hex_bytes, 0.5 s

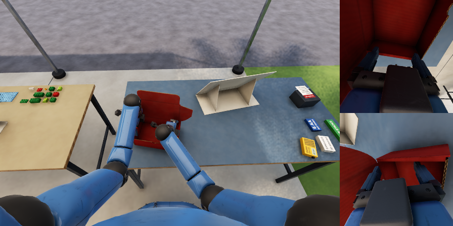R 24 777 443, 23 82 52, -21 56 -80, 93. L -185 762 461, -5 100 1, -17 0 -99, 94. Base. Head 0 54. Camera 1634, 0 81 59, 100 0 0

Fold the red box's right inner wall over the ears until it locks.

80A8378517D57FF7F000D800800800800800800005800800800800800
